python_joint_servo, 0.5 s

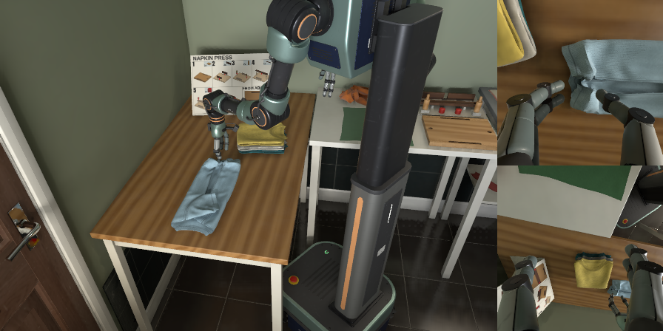R joints -17 23 131 27 -99 -124, 350 -268 1031, 17 11 -98, -77 64 -6, 126, tips 0 -75 146, 12 74 147, -12 74 146. L joints 14 -4 67 -2 -80 -53, 489 200 854, 2 -3 -100, -58 81 -3, 47, tips 0 32 145, 12 -31 147, -12 -32 147. Torso joints 919. Base. Camera -578 935 1740, 62 -51 -60, -66 -75 -5
right.servo_j([-0.299, 0.402, 2.278, 0.467, -1.731, -2.165])
right.gripper.move(0.126)
right.move_thumb(0.000, -0.075, 0.146)
right.move_index(0.012, 0.074, 0.147)
right.move_middle(-0.012, 0.074, 0.146)
left.servo_j([0.245, -0.065, 1.173, -0.037, -1.401, -0.929])
left.gripper.move(0.047)
left.move_thumb(0.000, 0.032, 0.145)
left.move_index(0.012, -0.031, 0.147)
left.move_middle(-0.012, -0.032, 0.147)
torso.move(0.919)
base.move(0.000, 0.000, 0.000)

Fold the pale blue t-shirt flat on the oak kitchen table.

left.servo_j([0.251, -0.072, 1.159, -0.051, -1.392, -0.925])
left.gripper.move(0.046)
left.move_thumb(0.000, 0.033, 0.146)
left.move_index(0.012, -0.032, 0.147)
left.move_middle(-0.012, -0.031, 0.147)
